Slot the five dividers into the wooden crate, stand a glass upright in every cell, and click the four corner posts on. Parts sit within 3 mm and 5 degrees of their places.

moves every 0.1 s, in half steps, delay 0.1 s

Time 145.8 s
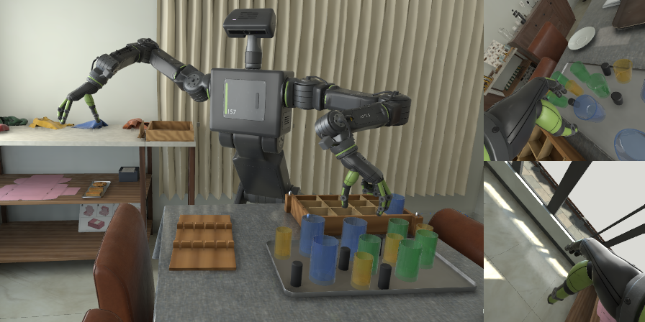C514 R360554596500600500413501451096t515488623i521606624m504606625r487607622l472604602e400489681 L581586482500600502412500548071t515496624i524411625m506410625r490460566l479461560e617528544

L479510477500508500500
L490506489
L498502496
L500498500
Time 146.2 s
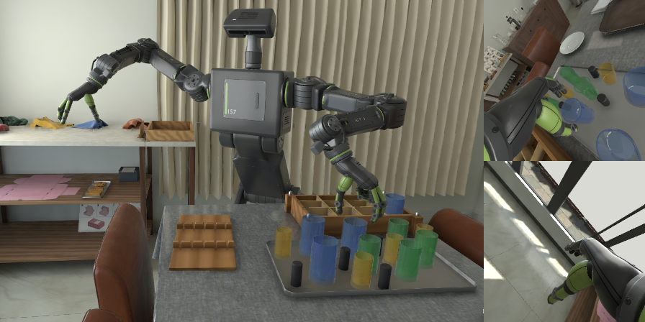C514 R360554596500600500413501451096t515488623i521606624m504606625r487607622l472604602e400489681 L577588477500600502415500552071t515496624i524411625m506410625r490460566l479461560e612529540

L500498500
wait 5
L502498504
hold
hold
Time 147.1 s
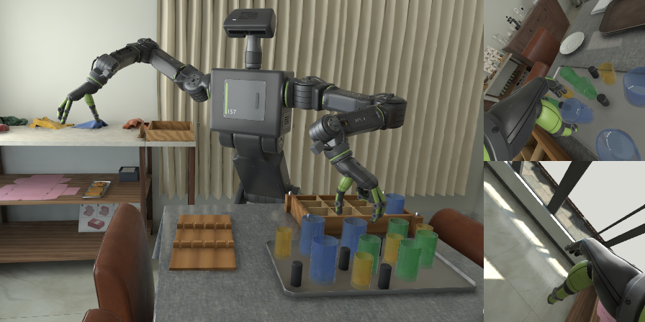C514 R360554596500600500413501451096t515488623i521606624m504606625r487607622l472604602e400489681 L577588477500600501415500552071t515496624i524411625m506410625r490460566l479461560e612529540

hold
L502510501
L503522502
L502528504
L502526501
